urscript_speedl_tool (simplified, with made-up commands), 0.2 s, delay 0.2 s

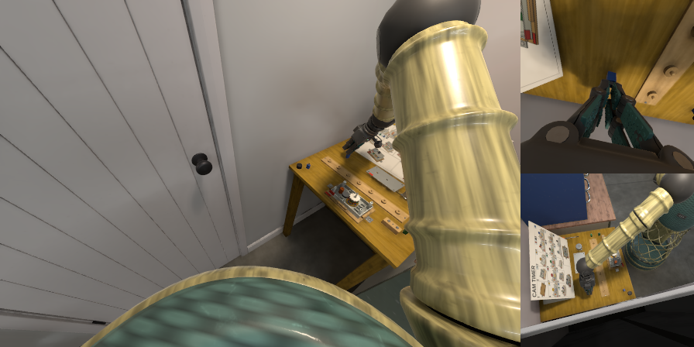R 454 551 713, -16 93 32, -90 -1 -43, 6. Camera 1414, 0 72 70, 100 0 0

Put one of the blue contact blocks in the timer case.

speedl(in_tool([0.123, 0.168, -0.111, -0.41, 0.00, -1.09]), a=5)
rq_move(255)
